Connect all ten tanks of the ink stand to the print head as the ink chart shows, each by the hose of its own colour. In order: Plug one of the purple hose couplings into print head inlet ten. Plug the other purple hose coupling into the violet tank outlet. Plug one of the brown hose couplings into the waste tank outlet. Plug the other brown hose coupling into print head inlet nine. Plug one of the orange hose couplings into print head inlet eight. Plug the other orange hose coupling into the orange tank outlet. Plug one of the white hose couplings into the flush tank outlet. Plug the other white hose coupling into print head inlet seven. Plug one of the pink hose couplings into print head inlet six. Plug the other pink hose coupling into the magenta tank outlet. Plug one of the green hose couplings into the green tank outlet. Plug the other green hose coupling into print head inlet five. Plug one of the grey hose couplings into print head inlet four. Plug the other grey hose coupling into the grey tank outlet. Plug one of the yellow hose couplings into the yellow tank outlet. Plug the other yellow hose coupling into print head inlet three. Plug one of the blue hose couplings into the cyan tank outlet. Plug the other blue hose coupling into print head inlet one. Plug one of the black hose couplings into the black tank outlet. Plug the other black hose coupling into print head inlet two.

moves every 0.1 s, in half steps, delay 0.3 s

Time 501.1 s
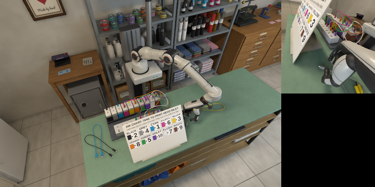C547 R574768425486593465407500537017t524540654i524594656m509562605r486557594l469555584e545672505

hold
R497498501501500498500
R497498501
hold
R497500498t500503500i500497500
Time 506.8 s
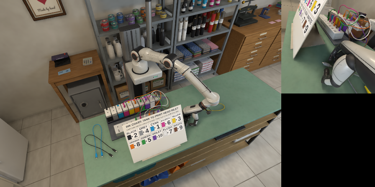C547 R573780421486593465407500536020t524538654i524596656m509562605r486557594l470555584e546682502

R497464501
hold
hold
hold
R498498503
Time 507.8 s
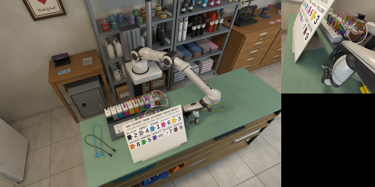C547 R573773421486593465407500536019t524538654i524595656m509562605r486557594l470555584e545677503

R496516502t500501500i500499500m500500501r500500501l501500500
R497514501t501502500i501495499m500500499r500500499l501500499
R497508501t500498502i499502502m500500502r500500502l501500502
R497502501i500501501l500500501
hold
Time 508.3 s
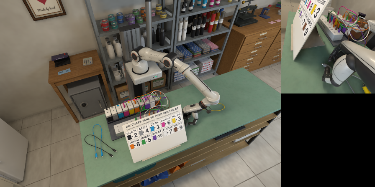C547 R573778422486593465407500536009t524545653i525588655m509562604r486557592l470556583e545679503

R499498502i500501500
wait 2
R497500501t500506500i500495500
R497502501
R497502501i500495500
Rt500503500i501495500
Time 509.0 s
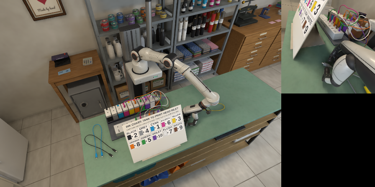C547 R573779422487593465407500536012t524543655i525590657m509562605r486557594l470555585e545680502

Ri501495500
Rt500502500i501495500
Rt500503500i500495500
Rt500500499i500499499
Rt501508495i501492495m500500498r500500498l501500498
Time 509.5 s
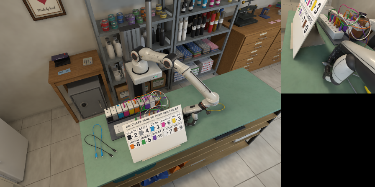C547 R573780421487593465407500536001t524550655i526582657m509562605r486557594l470555585e545681502

Rt502516491i503484490m500499495r500500496l501500496
Rt503523488i504478487r500500496
Ri504480488m500500495r500500496l501501496
Rt503523489i504479488m500500495r500500496l501501496
Rr500500496
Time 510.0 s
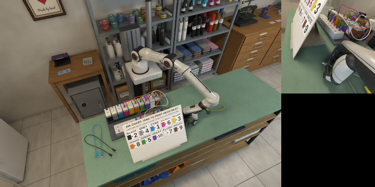C547 R573780421487593465407500536000t524552653i526579655m509561602r486557591l470556582e545681502

Rt503522488m500500496r500501496l500501497
R498488503m500500496r500501496l500501497
R500476504
R503464507i503478486m500501496r500501496l500501497
R502458508
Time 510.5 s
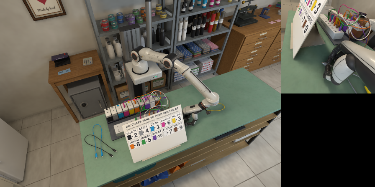C547 R573780421487593465407500536000t525553654i527579656m509561595r486557585l470557577e545681502

R504450509
R507442511m500502498r499502498l500501499
R511432516
R512426519500500500500
R515420521499500497500
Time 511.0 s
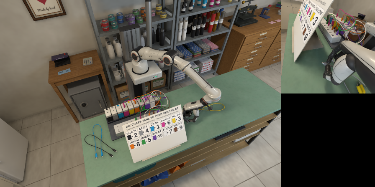C547 R574769423487593465407500536000t525553654i528579656m509562591r486558581l469558573e545674504

R519414526501502494500
R520410529502506485500
R520410529502510478500
R518410528505514473500
R519414530508516468500
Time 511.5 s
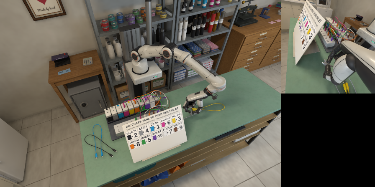C547 R580748429491593466407504536000t525553654i528579656m509564589r486560580l469559573e543663509

R521414531509516466500
R523414535511516462500
R526420537514516462500
R528422538516516463500
R532430543519514462500
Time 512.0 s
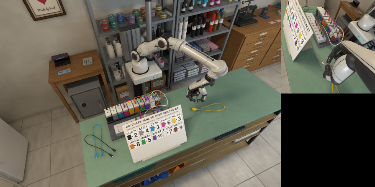C547 R587725437513595470417527549000t525553654i528579656m509564589r486560580l469559573e535646514

R536432548520516460500
R538436549521516462500
R541440551523514463500
R543446552527512465500
R546448554529512464500
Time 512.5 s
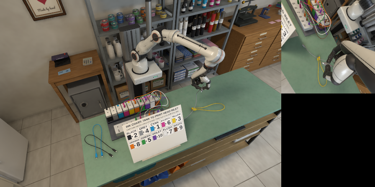C547 R598705449541589480439543566000t525553654i528579656m509564589r486560580l469559573e525634519

R548454556531512465500
R549460558532510468500
R551462558533508469500t504522487r500502499
R552462560535508470500
R551462558534508472500
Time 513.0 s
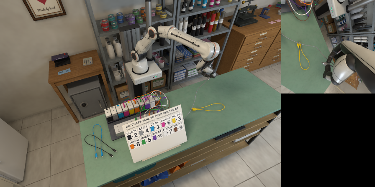C547 R613691464565576493461540583000t525553654i528579656m509564589r486560580l469559573e519629521

R551460558533506473500
R551456558532506475500
R548452556529504476500
R545442553526504476500
R542436550524502477500
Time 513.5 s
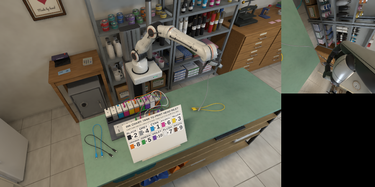C547 R629680481581558508476520595000t525553654i528579656m509564589r486561579l469559572e518628523

R536430544521502478500
R529426537515502479500
R523422531512500481500
R517422522507500485500
R510424514502500489500
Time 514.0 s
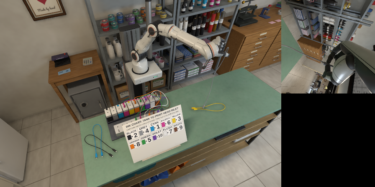C547 R641662494590540516481503598000t525553654i528579656m509564589r486561579l469559572e519627525

R504428509
R500436507
R499446506
R500456504
R500466504
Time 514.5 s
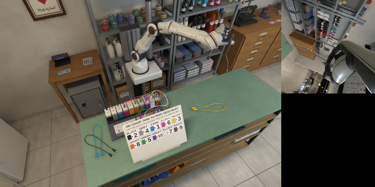C547 R646642499593532517481501598000t525553654i528579656m509564589r486561579l469559572e519626527

R498480503
hold
hold
Rt505522488
R497498501
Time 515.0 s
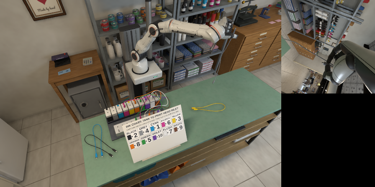C547 R646633499593532517481501598000t525553654i528579656m509564589r486561579l469559572e520627526

hold
hold
hold
hold
hold
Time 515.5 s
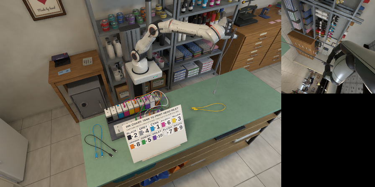C547 R646634499593531517482501598000t526552654i528579656m509564589r486561579l469559572e520627526

hold
hold
hold
hold
hold
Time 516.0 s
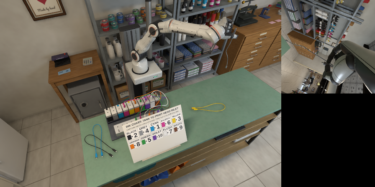C547 R646634499593531517482501598000t526552654i528579656m509564589r486561579l469559572e520627526

hold
hold
hold
hold
hold
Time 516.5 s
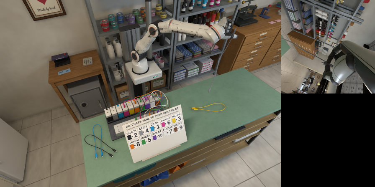C547 R646634499593531517482501598000t526552654i528579656m509564589r486561579l469559572e520627526

hold
hold
hold
hold
hold
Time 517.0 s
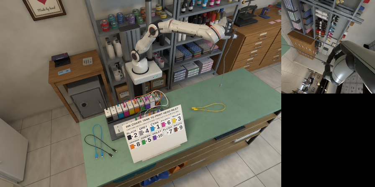C547 R646634499593531517482501598000t526552654i528579656m509564589r486561579l469559572e520627526

hold
hold
hold
hold
hold
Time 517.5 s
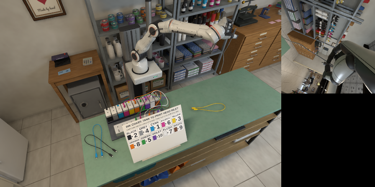C547 R646634499593531517482501598000t526552654i528579656m509564589r486561579l469559572e520627526

hold
hold
hold
hold
hold
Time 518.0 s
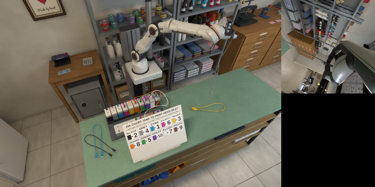C547 R646634499593531517482501598000t526552654i528579656m509564589r486561579l469559572e520627526

hold
hold
hold
hold
hold
